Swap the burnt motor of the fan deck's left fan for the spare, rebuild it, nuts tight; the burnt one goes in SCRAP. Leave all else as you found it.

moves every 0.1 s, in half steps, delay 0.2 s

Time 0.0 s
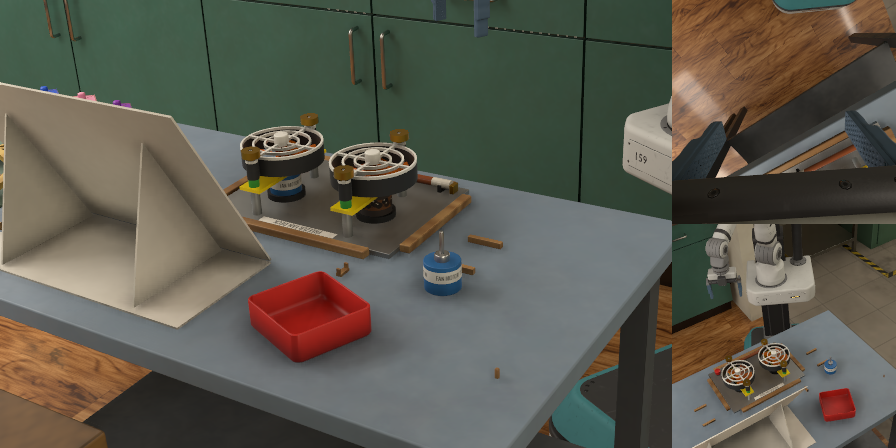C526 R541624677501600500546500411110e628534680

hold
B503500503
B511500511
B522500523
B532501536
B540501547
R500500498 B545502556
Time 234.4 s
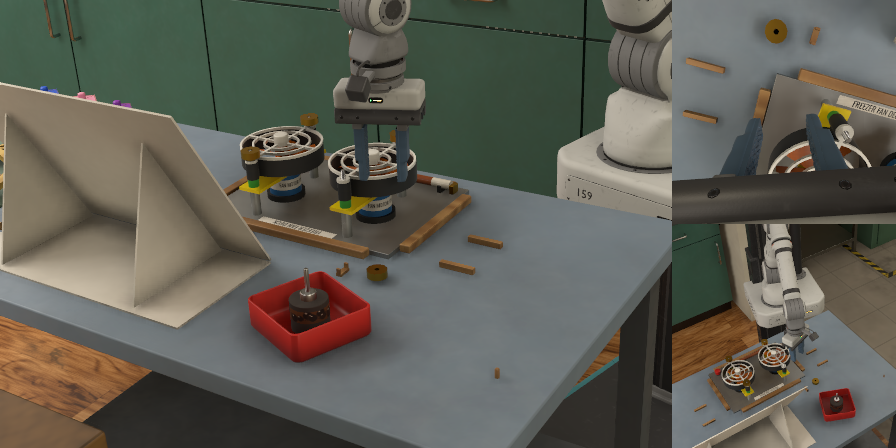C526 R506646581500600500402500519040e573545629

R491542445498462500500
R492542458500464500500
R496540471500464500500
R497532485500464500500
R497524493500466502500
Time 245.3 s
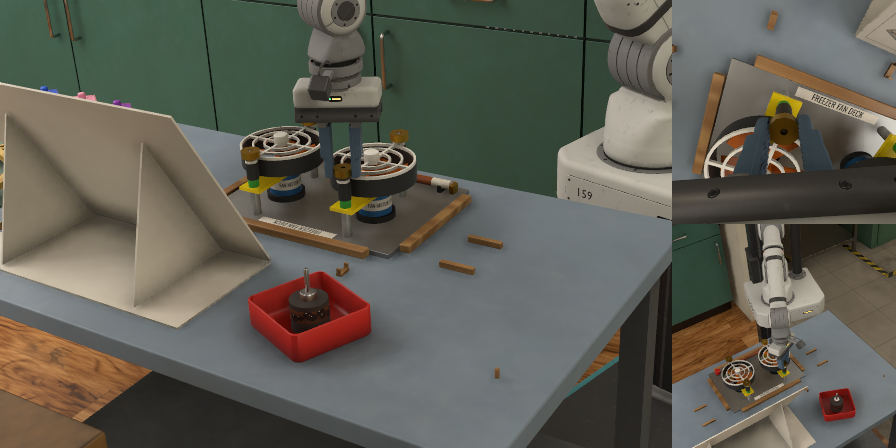C526 R493647591500600500406500534025e566548631

R500504500498568500500
R500504500500526500500
hold
hold
R500504500500500500510
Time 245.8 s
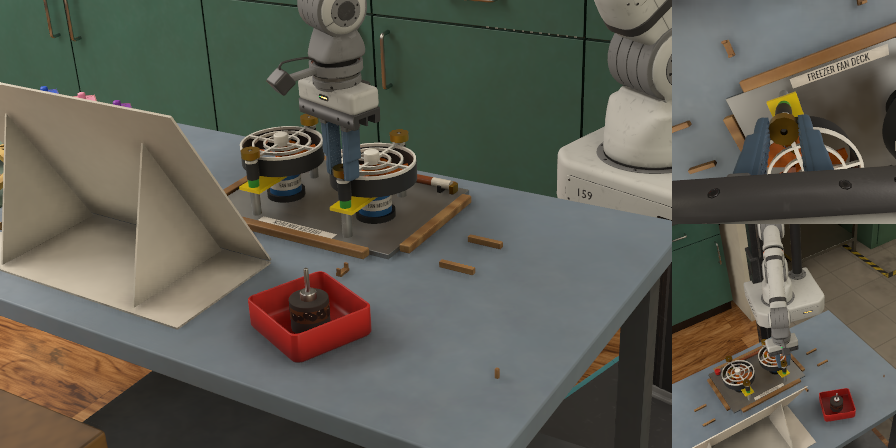C526 R493647591500600500435500576025e566548631

R500502500500494500509
R500502500500454500500
R500502500500412500500
R500500500500392500500
R500498500500388500500
R500498500500388500500
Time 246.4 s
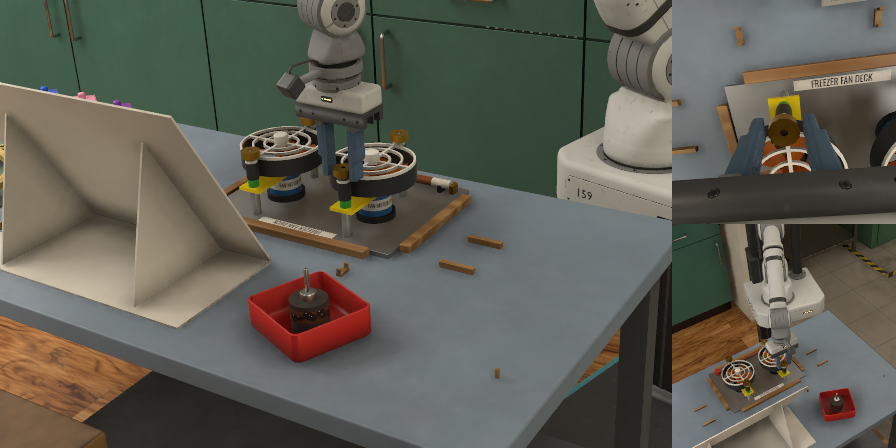C526 R493647591500600500409500541034e566548631

R500500500500388500500
R500500500500388502500
R500500500500388502500
R502498500502388500500
R502500500502388500500
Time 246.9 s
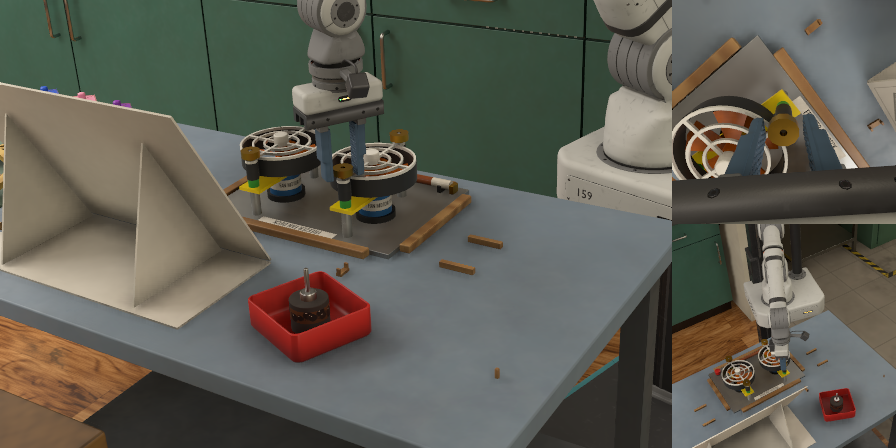C526 R493647591500600500418500442034e566548631

R500500500500388500500
R500500500500388500500
R500500500502386500500
R500500500502386500500
R500500500500388500500
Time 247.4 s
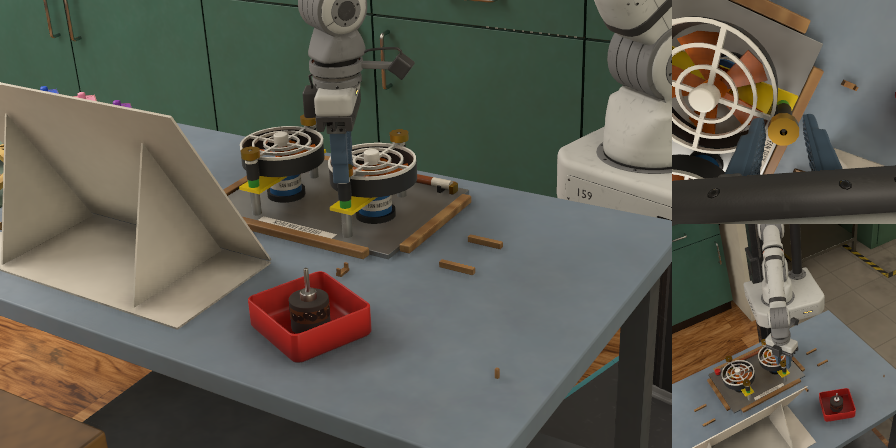C526 R493647591500600500509500400034e566548631

R500500500500388500500
R500500500502388500500
R500500500502388502500
R500500500500388500500
R500498502500388500500
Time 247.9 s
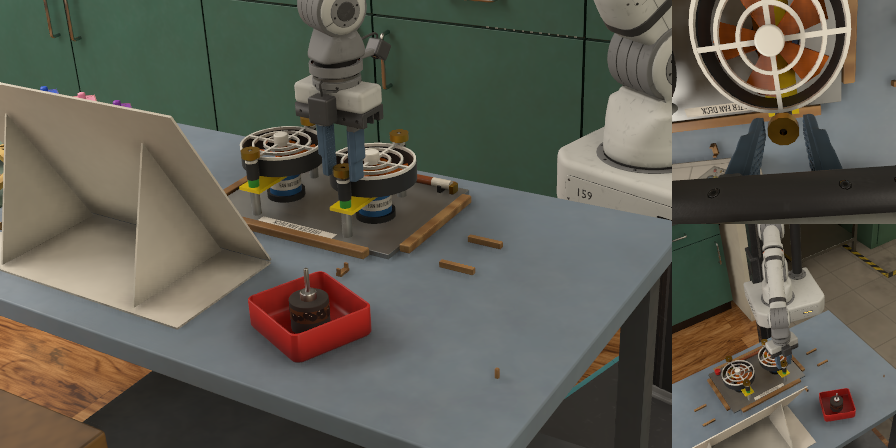C526 R493647591500600500586500449034e566548631

R500500500500388500500
R500500500500388502500
R500500500502388502500
R500498500502388500500
R502498500500388500500
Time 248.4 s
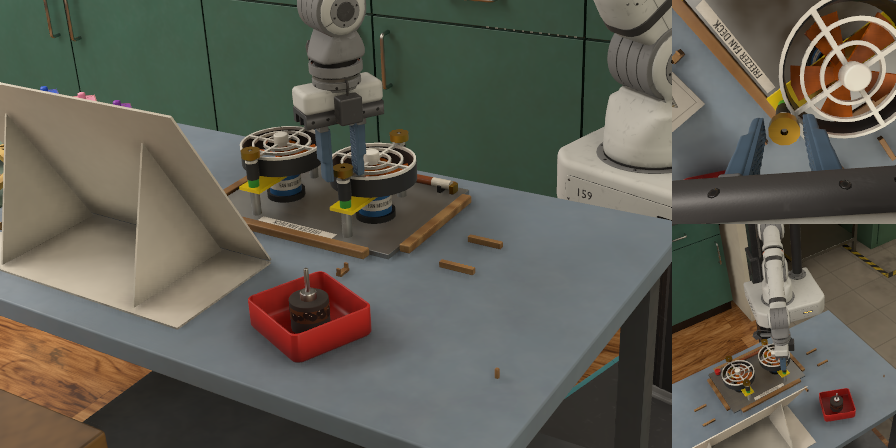C526 R493647591500600500582500558034e566548631

R500500500500394500500
R500500502500434500500
R500500500500476500500
hold
R500498500500500500466
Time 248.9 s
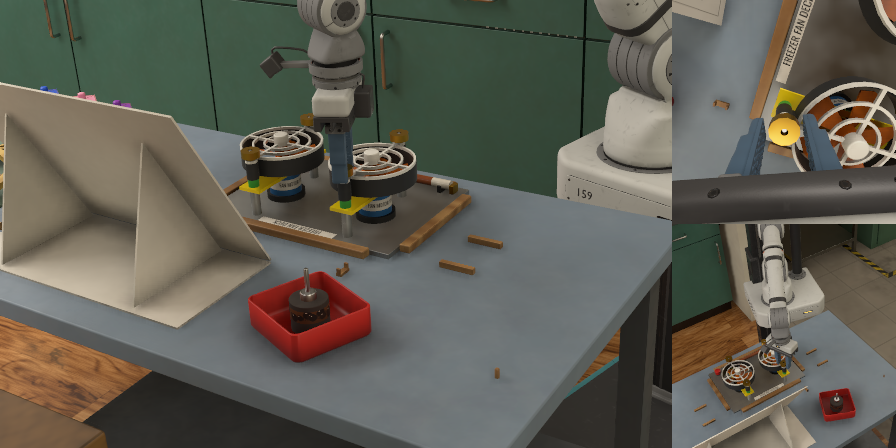C526 R493647591501600500514500599034e566548631

R500500500
hold
hold
hold
hold
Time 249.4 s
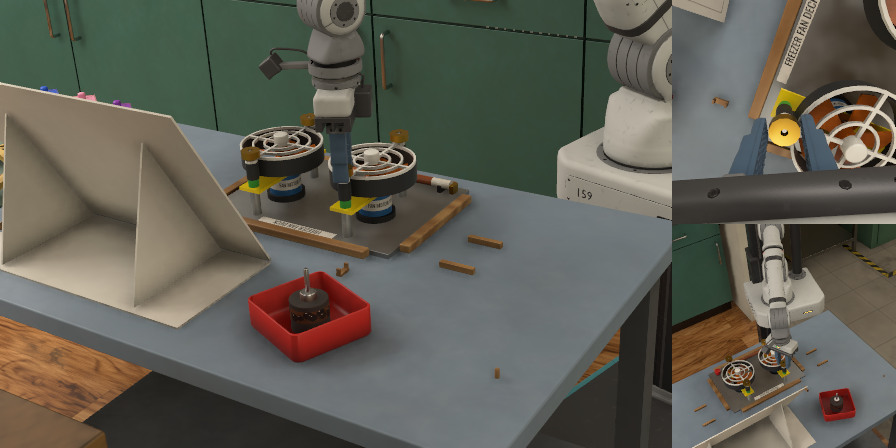C526 R493647591501600500513500599026e566548631

R500500500500508502500
R500500500500546500500
R500500500500588500500
R500500498500608500500
R500500498498612500500
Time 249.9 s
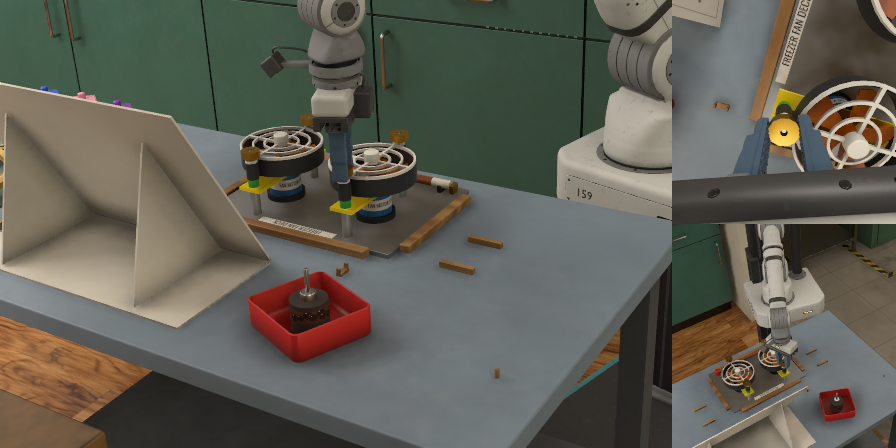C526 R493647591500600500536500593025e566548631

R500500498498612500500
R500500498498612500500
R500500498498614500500
R500500498498614500500
R500500498498612500500
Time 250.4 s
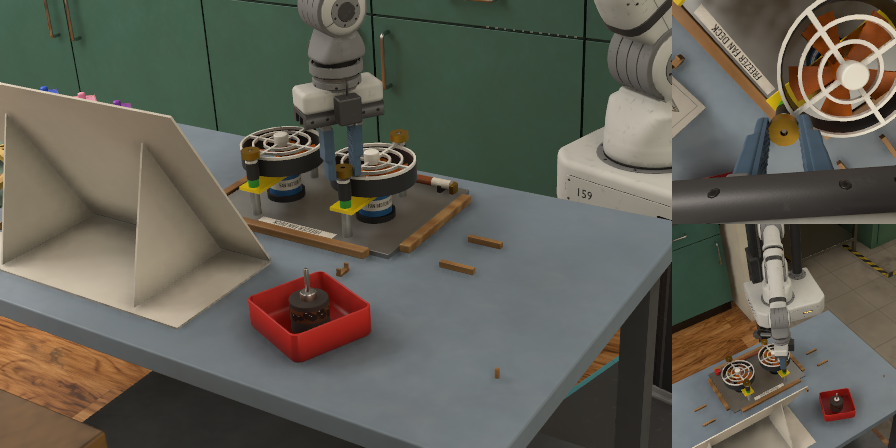C526 R493647591500600500599500516025e566548631

R500500498498612500500
R500500498498612500500
R500500498498612502500
R500500498498612502500
R500500498498614500500
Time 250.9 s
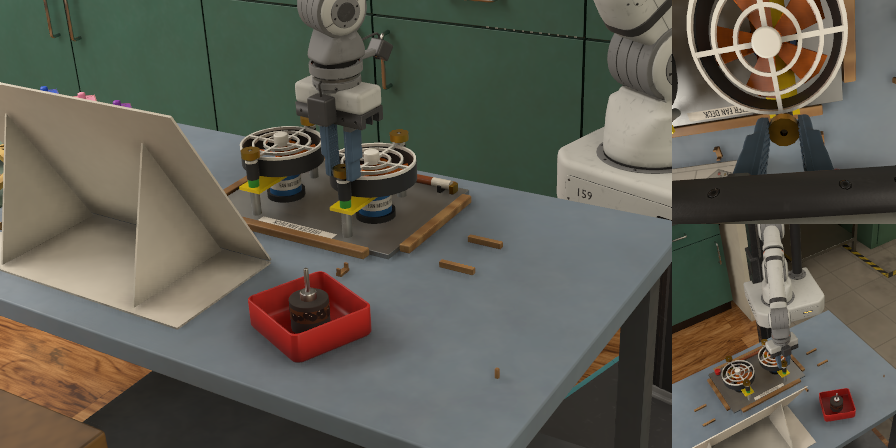C526 R493647591500600501571500430025e566548631

R500500500498614500500
R500500500498612500500
R500500500498612502500
R500500500498612502500
R500500500498612502500
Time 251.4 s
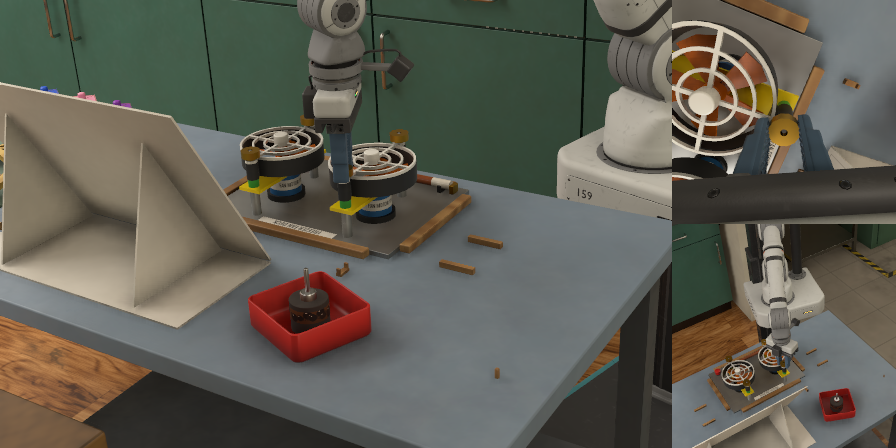C526 R493647591500600501465501406025e566548631

R500500500498612500500
R500500500498612502500
R500500500498614502500
R500500500498614502500
R500500500498612502500
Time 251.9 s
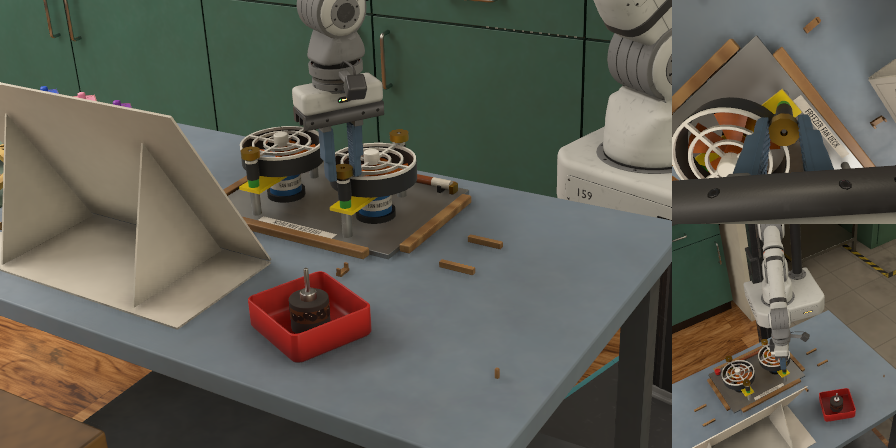C526 R493647591501600501401501484025e566548631

R500500500498612502500
R500500500498604502500
R500500500498566500500
R500500500500524500500
hold
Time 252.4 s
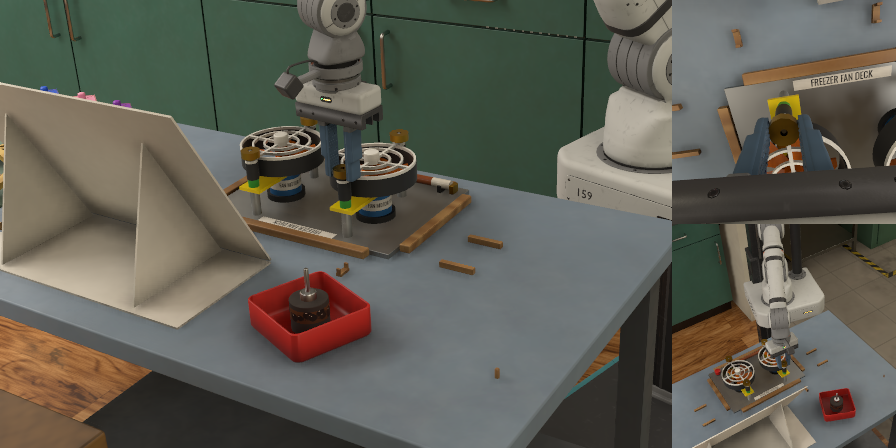C526 R493647591500600500427500569025e566548631

hold
R500500500500500500510
R500500500500500500509
hold
hold
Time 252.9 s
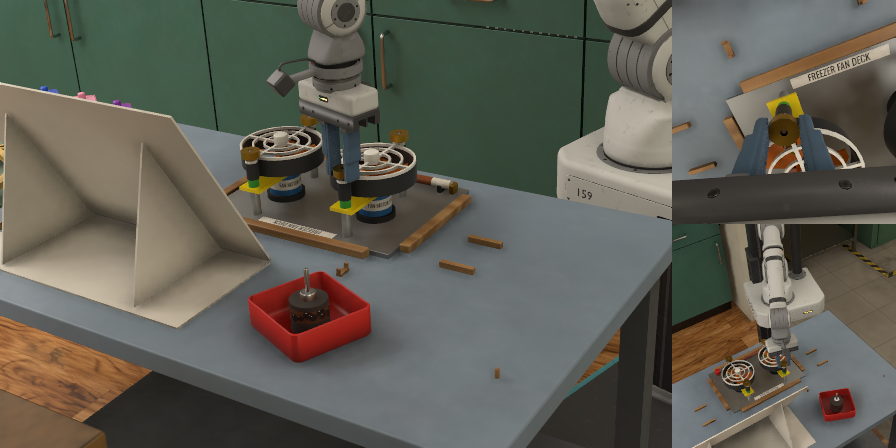C526 R493647591500600500435500576031e566548631

R500500500500492500500
R500500500500454500500
R500500500500412500500
R500498500500392500500
R500498500500388500500
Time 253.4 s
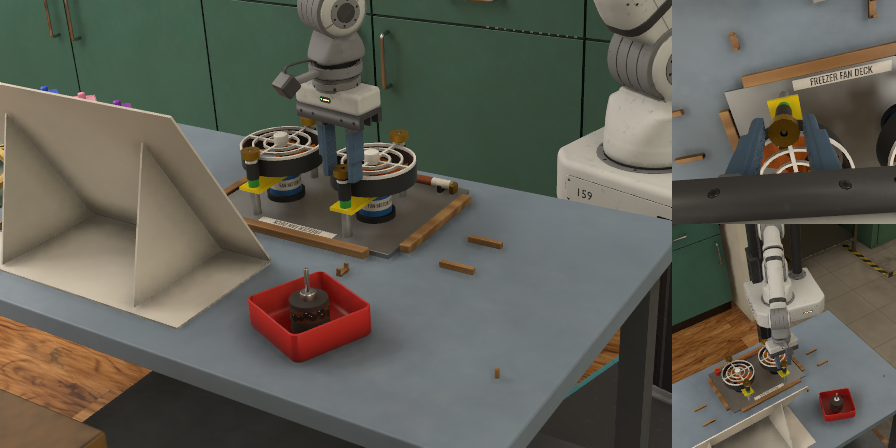C526 R493647591500600500419500559034e566548631

R500500500500388502500
R500500500500388502500
R502500500502388500500
R502500500502388500500
R500500500500388500500
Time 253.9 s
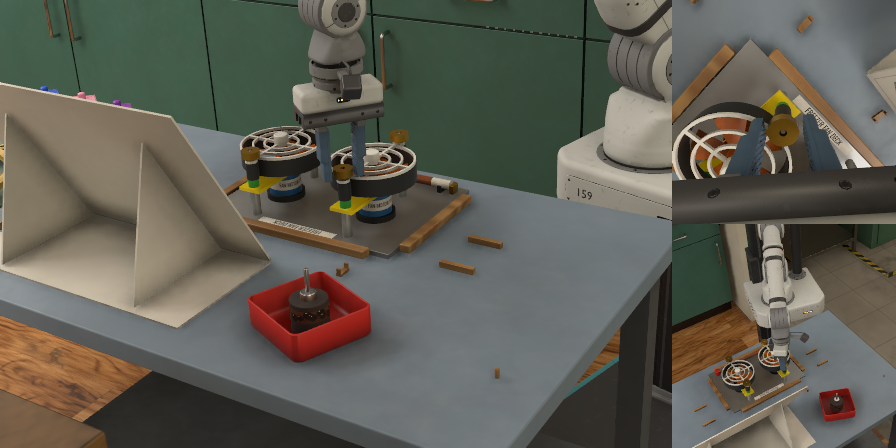C526 R493647591500600500413500451034e566548631

R500498500500388500500
R500500500502388500500
R500500500502386500500
R500500500500386500500
R500500502500388500500
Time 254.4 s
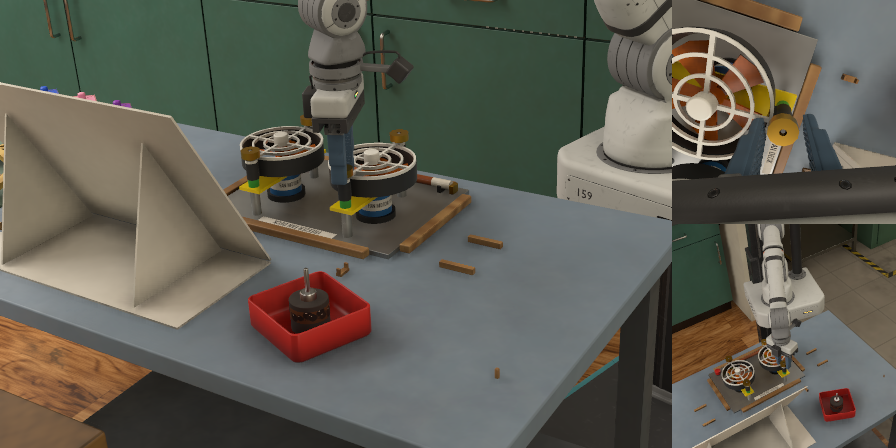C526 R493647591500600500499500400034e566548631

R500500500502388500500
R500500500502388500500
R500500500500388500500
R500498500500388500500
R500498500500388502500
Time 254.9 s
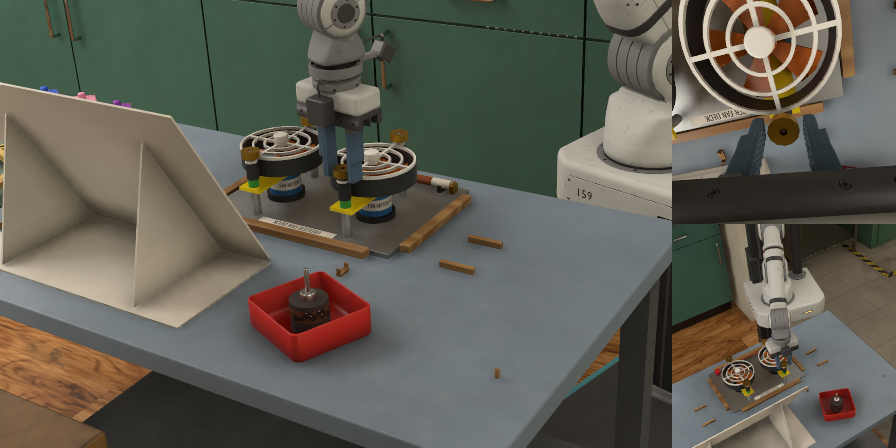C526 R493648591500600500586500449034e566548631

R500500500500388502500
R502500502502388500500
R502500500502388500500
R500500498500388500500
R500500500500388500500
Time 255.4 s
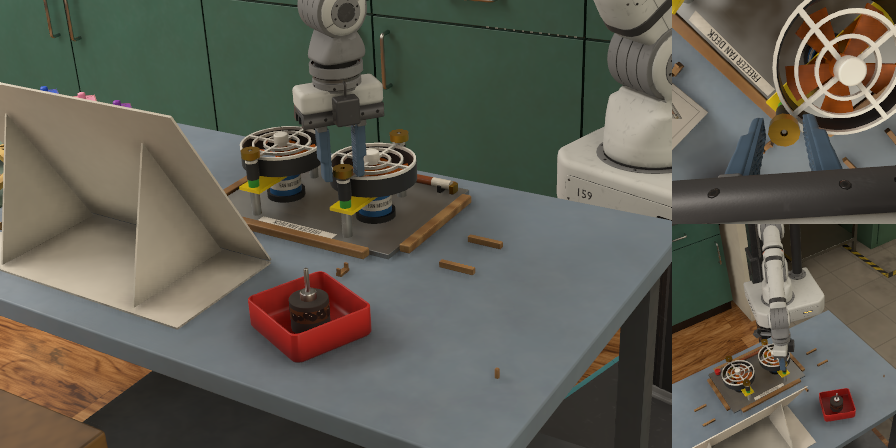C526 R493647591500600500592500540034e566548631

R500500502500388500500
R500498500500394502500
R500498500500434502500
R500500500500476500500
hold
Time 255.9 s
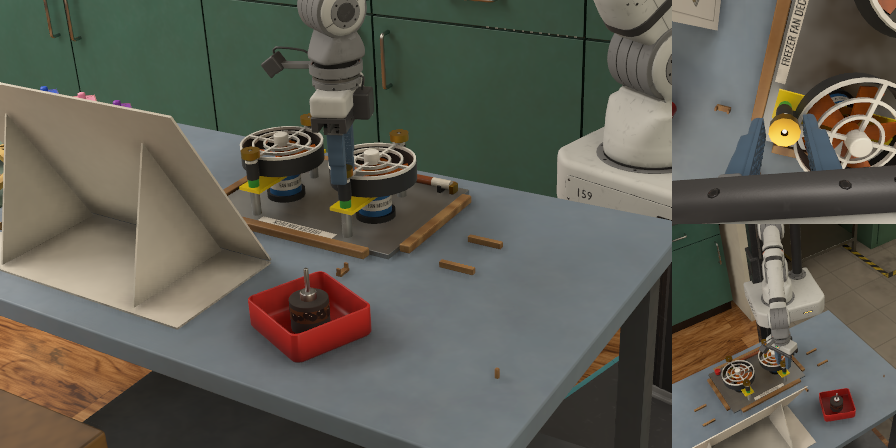C526 R493647591500600500515500599034e566548631

R500500500500500500466
hold
hold
hold
R500500500500508500500
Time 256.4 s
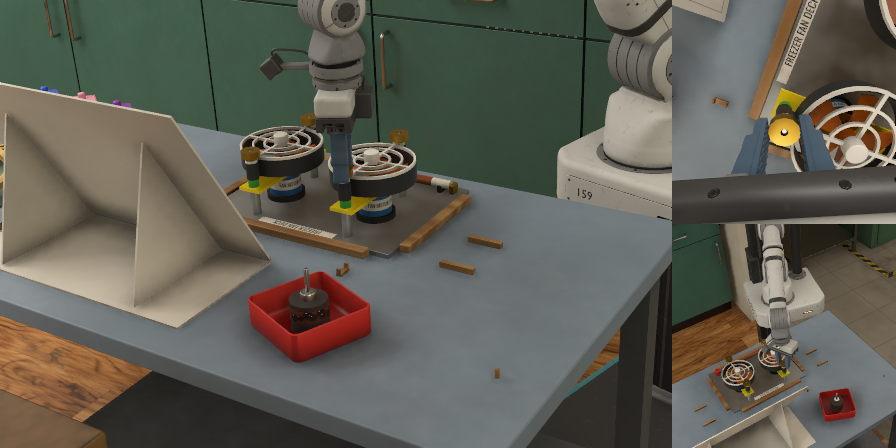C526 R493647591500600500513500599026e566548631

R500500500500548500500
R500500500500588500500
R500500500500608500500
R500500500498612500500
R500500500498612500500
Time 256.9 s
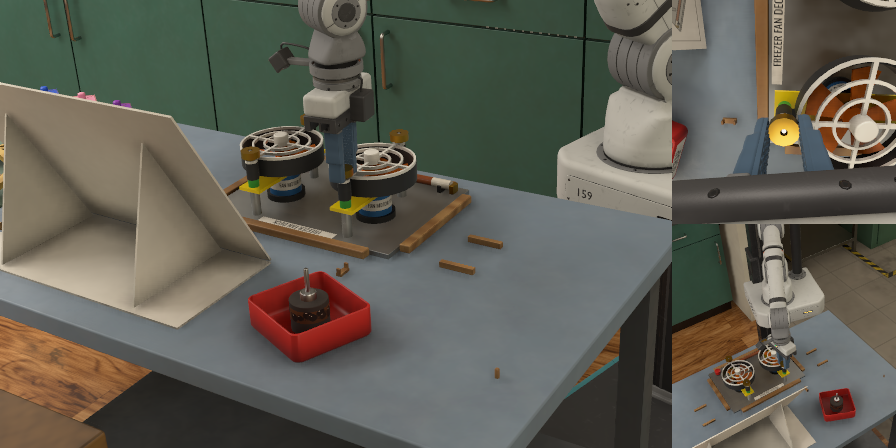C526 R493647591500600500563500578025e566548631

R500500500498612500500
R500500500498614500500
R500500500498614500500
R500500500498612500500
R500500500498612500500
